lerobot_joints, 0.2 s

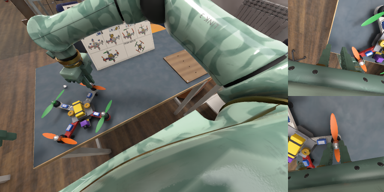R joints 114 -3 -111 74 136 -88 43, 502 56 84, 0 0 -100, 81 -59 0, 17. L joints 99 77 -81 130 134 -117 -84, 376 325 121, 1 0 -100, 6 -100 0, 26. Torso joints 278. Base. Head -29 60. Camera 149 -32 436, 44 -24 -87, -48 -88 0
{"right_j1.pos": 113.9, "right_j2.pos": -2.6, "right_j3.pos": -110.7, "right_j4.pos": 74.0, "right_j5.pos": 135.9, "right_j6.pos": -88.1, "right_j7.pos": 43.0, "right_grip.pos": 15, "left_j1.pos": 98.6, "left_j2.pos": 76.9, "left_j3.pos": -81.5, "left_j4.pos": 130.3, "left_j5.pos": 133.6, "left_j6.pos": -117.2, "left_j7.pos": -83.6, "left_grip.pos": 24, "t1.pos": 277.9, "forward.pos": 0.0, "left.pos": 0.0, "turn_left.pos": 0.0, "pan.pos": -28.5, "tilt.pos": 60.2}

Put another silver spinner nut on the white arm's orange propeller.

{"right_j1.pos": 118.4, "right_j2.pos": -4.9, "right_j3.pos": -117.4, "right_j4.pos": 74.0, "right_j5.pos": 141.1, "right_j6.pos": -82.1, "right_j7.pos": 66.8, "right_grip.pos": 10, "left_j1.pos": 98.7, "left_j2.pos": 77.0, "left_j3.pos": -81.4, "left_j4.pos": 130.2, "left_j5.pos": 133.8, "left_j6.pos": -117.3, "left_j7.pos": -83.6, "left_grip.pos": 24, "t1.pos": 277.0, "forward.pos": 0.0, "left.pos": 0.0, "turn_left.pos": 0.0, "pan.pos": -28.4, "tilt.pos": 60.1}
